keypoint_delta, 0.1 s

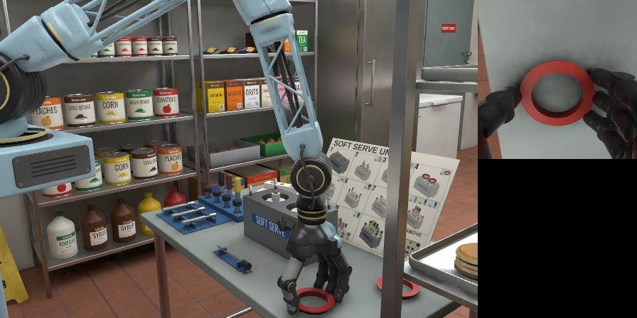R 143 508 820, 1 100 0, 82 -1 57, 87, tips 0 -56 176, 30 47 178, 0 54 178, -30 47 178. Base. Camera 527, -1 23 97, 100 3 0

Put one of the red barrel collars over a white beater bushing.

R500476501512500508487500491t500513499i500497500m500487500r500496500 B500500500
